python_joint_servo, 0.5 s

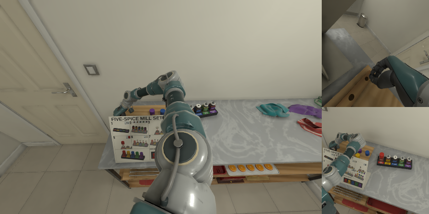R joints 71 72 -105 70 140 -37 -74, 517 -444 75, 0 1 -100, 77 64 1, 2, tips 15 39 124, 24 58 126, 6 54 124, -10 43 56, -22 42 51. Torso joints 846. Base. Head -70 45. Camera 81 -83 710, 24 -67 -71, -94 -34 0
arm.servo_j([1.243, 1.262, -1.825, 1.222, 2.438, -0.643, -1.291])
arm.gripper.move(0.002)
arm.move_thumb(0.015, 0.039, 0.124)
arm.move_index(0.024, 0.058, 0.126)
arm.move_middle(0.006, 0.054, 0.124)
arm.move_ring(-0.010, 0.043, 0.056)
arm.move_little(-0.022, 0.042, 0.051)
torso.move(0.846)
base.move(0.000, 0.000, 0.000)
head.move(-1.222, 0.780)

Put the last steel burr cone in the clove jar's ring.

arm.servo_j([1.312, 1.304, -1.821, 1.276, 2.352, -0.686, -1.199])
arm.gripper.move(0.000)
arm.move_thumb(0.017, 0.051, 0.120)
arm.move_index(0.022, 0.048, 0.123)
arm.move_middle(0.006, 0.051, 0.123)
arm.move_ring(-0.011, 0.042, 0.056)
arm.move_little(-0.021, 0.041, 0.051)
head.move(-1.221, 0.780)
